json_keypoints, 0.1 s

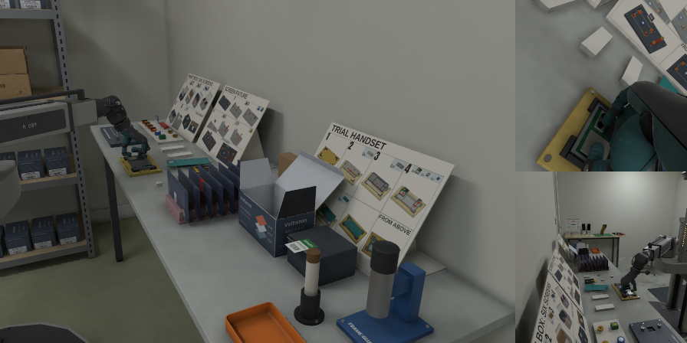R 424 530 821, -15 -4 -99, 94 32 -16, 11, tips 17 25 104, 18 66 103, 7 36 87, -9 31 78, -18 32 70. Base. Camera 645 -1088 1345, 16 92 -35, 99 -16 2
{"arm": {"points": [442.4, 534.9, 939.3, 410.1, 524.8, 823.2, 438.6, 534.5, 818.4], "thumb": [17.1, 25.5, 104.3], "index": [18.0, 65.6, 103.1], "middle": [6.6, 36.3, 86.5], "ring": [-8.6, 31.2, 78.4], "little": [-17.8, 32.1, 69.9]}, "base": [0.0, 0.0, 0.000]}

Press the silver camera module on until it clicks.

{"arm": {"points": [443.0, 535.4, 934.8, 406.3, 523.0, 819.7, 441.0, 534.8, 813.3], "thumb": [16.9, 25.5, 103.5], "index": [15.0, 79.1, 110.1], "middle": [6.5, 36.5, 86.7], "ring": [-8.6, 31.0, 77.1], "little": [-17.6, 32.4, 70.8]}}
